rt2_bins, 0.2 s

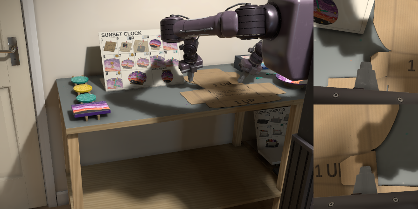R 626 -101 20, 34 32 -88, 1 -94 -34, 0. L 623 187 56, 34 -19 -92, 1 -98 21, 0. Base. Camera -997 885 695, 87 -28 -41, -30 -95 2

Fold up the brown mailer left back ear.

0 128 128 128 128 128 128 252 128 110 136 111 128 127 255 128 128 128
